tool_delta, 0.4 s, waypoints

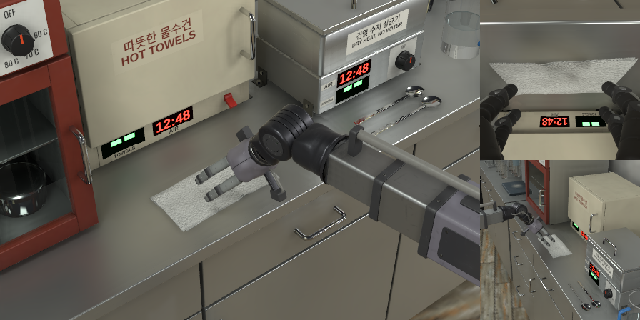R -23 989 1132, -37 79 49, -79 1 -61, 108, tips 19 -62 147, 18 62 147, -18 61 147, -18 -63 146. Camera 1908, -1 64 76, 100 1 0

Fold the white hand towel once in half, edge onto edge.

R531502432500477502501t500500500i500500500m500500500r500501501
